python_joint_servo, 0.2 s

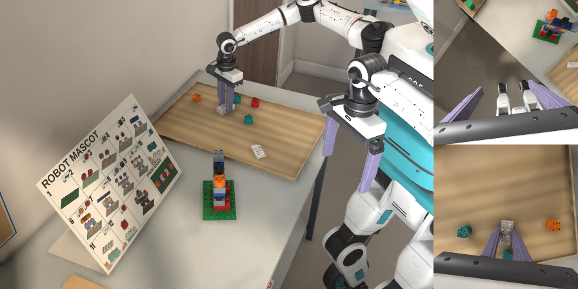R joints 68 89 -89 79 -86 69 -27, 345 -626 22, 0 -1 -100, 27 -96 1, 31. L joints 109 25 -85 108 111 -97 85, 368 60 277, 0 0 -100, 0 -100 0, 128. Torso joints 353. Base. Camera 977 673 1001, -32 -71 -63, -91 42 0
right.servo_j([1.185, 1.553, -1.562, 1.371, -1.505, 1.198, -0.468])
right.gripper.move(0.031)
left.servo_j([1.904, 0.439, -1.485, 1.884, 1.931, -1.688, 1.481])
left.gripper.move(0.128)
torso.move(0.353)
base.move(0.000, 0.000, 0.000)

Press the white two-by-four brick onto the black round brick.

right.servo_j([1.192, 1.560, -1.552, 1.378, -1.509, 1.214, -0.466])
right.gripper.move(0.001)
